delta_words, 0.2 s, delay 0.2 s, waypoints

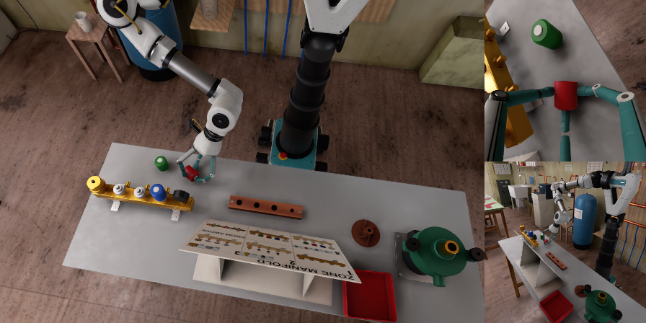R -180 922 416, -42 88 -21, 85 47 26, 36, tips 0 -24 198, 21 14 199, -20 12 198. Base. Camera 947, -1 89 45, 100 2 0

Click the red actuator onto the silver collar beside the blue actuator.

R left 5 up 26 away 3 close 15t500525492i467478485m531481486 B500501500
